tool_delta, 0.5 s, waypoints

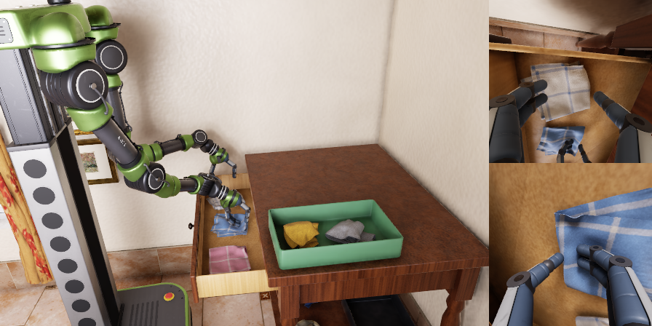R -61 902 1301, 35 94 -2, -93 35 3, 19, tips 0 -19 145, 12 17 147, -12 17 147. L -138 825 1558, 18 98 1, 98 -18 8, 69, tips 0 44 145, 12 -43 147, -12 -42 147. Base. Camera 1542, -2 43 90, 100 5 0

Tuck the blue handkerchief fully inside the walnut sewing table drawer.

R503490505500500500502t500500500i500501500m500502500 L500500500500500500501t500500500i500499500m500500500 B500500500
